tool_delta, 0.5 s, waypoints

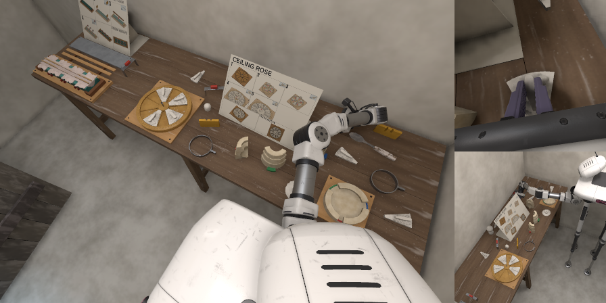R 401 935 608, -55 75 37, 55 0 83, 15. Base. Camera 965, -7 89 45, 100 7 0

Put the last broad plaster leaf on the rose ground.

R538500457501499500485
